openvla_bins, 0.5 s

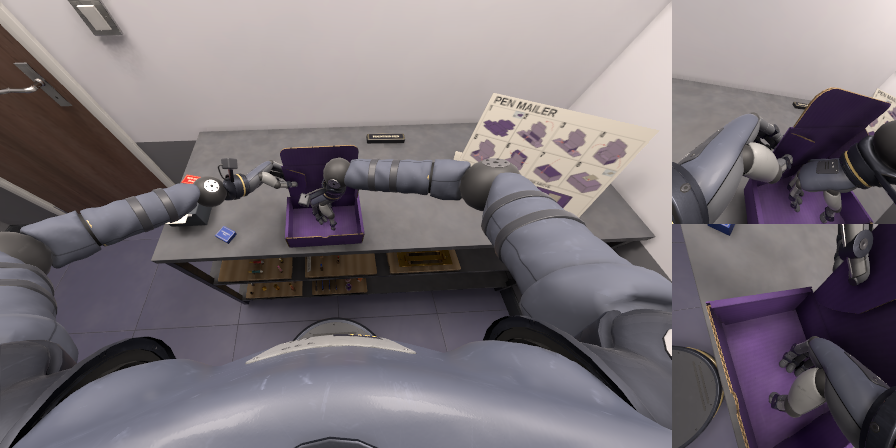R -28 -2 728, 22 77 60, -63 -35 69, 41, tips 15 19 124, 21 75 125, 4 75 125, -13 75 122, -27 78 109. L -123 -122 657, 87 26 43, -2 87 -50, 3, tips 15 -41 122, 20 -59 124, 5 -59 124, -13 -59 122, -27 -58 110. Base. Head -3 60. Camera 1459, 0 -50 -87

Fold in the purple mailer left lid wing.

128 128 128 128 128 128 135 128 128 128 128 128 128 128 128 128 128 128 128 128 128 127 123 132 125 130 134 146 42 128 137 129 128 121 129 128 121 129 128 121 128 128 120 128 128 128 128 128 128
